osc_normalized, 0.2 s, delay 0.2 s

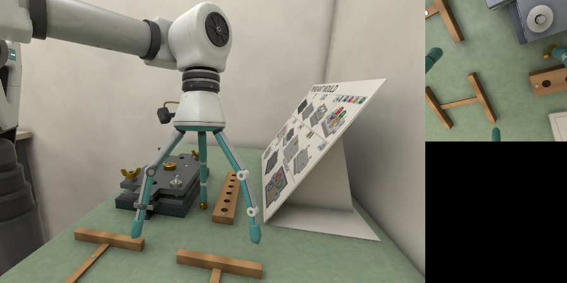R 510 -593 860, -8 -18 -98, 99 9 -9, 175, tips 0 -96 199, 86 50 198, -83 48 200. Base. Camera 414 -879 1066, 37 90 -24, 93 -38 2

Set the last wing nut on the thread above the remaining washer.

[-0.053, -0.054, 0.000, 0.000, 0.000, 0.000, -1.00, 0.000, 0.000, 0.000, 0.000, 0.000, 0.000, 0.000, 0.000, 0.000, 0.000, 0.000, 0.000]
